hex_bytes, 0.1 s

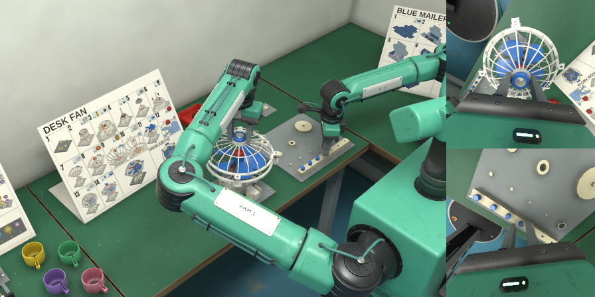R 342 1118 1295, 0 100 0, 5 0 100, 22. L 60 969 1168, 0 100 0, -94 0 33, 41. Base. Camera 1168, 1 65 76, 100 -1 0

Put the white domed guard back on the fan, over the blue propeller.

800800800800800800CD58047F981C800800800B6A800800800
